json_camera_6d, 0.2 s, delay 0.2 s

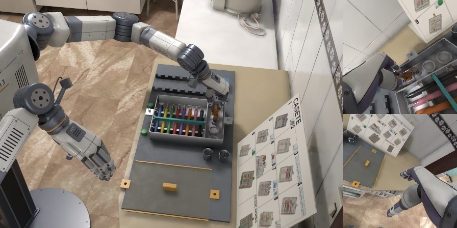R -205 122 1020, -2 71 71, 94 25 -22, 96, tips 15 -12 123, 21 106 124, 4 106 125, -13 107 122, -28 104 102. L 163 -30 1477, -1 71 71, -99 -10 9, 1, tips 16 -35 124, 17 -58 126, 7 -45 63, -10 -43 55, -22 -42 51. Base. Camera 1078, 2 -71 -71
{"right": {"position": [-0.205, 0.122, 1.020], "rotation": [0.332, -0.661, 0.673, 0.943, 0.247, -0.223], "gripper": 0.096, "thumb": [0.015, -0.012, 0.123], "index": [0.021, 0.106, 0.124], "middle": [0.004, 0.106, 0.125], "ring": [-0.013, 0.107, 0.122], "little": [-0.028, 0.104, 0.102]}, "left": {"position": [0.163, -0.030, 1.477], "rotation": [-0.133, 0.698, -0.704, -0.991, -0.103, 0.085], "gripper": 0.001, "thumb": [0.016, -0.035, 0.124], "index": [0.017, -0.058, 0.126], "middle": [0.007, -0.045, 0.063], "ring": [-0.010, -0.043, 0.055], "little": [-0.022, -0.042, 0.051]}, "base": [0.000, 0.000, 0.000]}

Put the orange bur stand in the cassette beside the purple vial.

{"right": {"position": [-0.205, 0.122, 1.020], "rotation": [0.332, -0.661, 0.673, 0.943, 0.247, -0.223], "gripper": 0.096, "thumb": [0.015, -0.012, 0.123], "index": [0.021, 0.106, 0.124], "middle": [0.004, 0.106, 0.125], "ring": [-0.013, 0.107, 0.122], "little": [-0.028, 0.104, 0.102]}, "left": {"position": [0.164, -0.024, 1.483], "rotation": [-0.089, 0.711, -0.697, -0.996, -0.056, 0.070], "gripper": 0.000, "thumb": [0.016, -0.047, 0.121], "index": [0.018, -0.046, 0.122], "middle": [0.007, -0.045, 0.063], "ring": [-0.010, -0.043, 0.055], "little": [-0.022, -0.042, 0.051]}, "base": [0.000, 0.000, 0.000]}
